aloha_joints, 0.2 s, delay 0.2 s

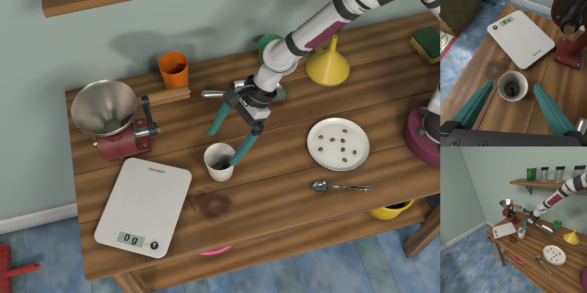R joints 58 36 104 -113 -22 -80, 335 -404 116, 50 -25 -83, -46 -89 0, 80. Camera 779 -99 1040, -41 -29 -87, -52 86 -4
[1.012, 0.632, 1.818, -1.980, -0.388, -1.400, 1.00]

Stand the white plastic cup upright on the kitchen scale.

[1.010, 0.647, 1.814, -1.948, -0.383, -1.434, 1.00]
